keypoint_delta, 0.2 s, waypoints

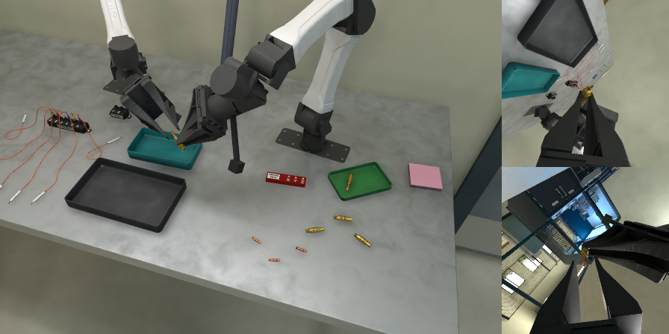R -175 577 653, 52 1 -85, 77 -44 47, 27. L -143 576 615, -85 52 10, -52 -77 -36, 11. Camera 763, 0 73 69, 100 0 0

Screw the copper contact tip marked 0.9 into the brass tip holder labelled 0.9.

R499499499498479499506518504 L500500500502504502497496498
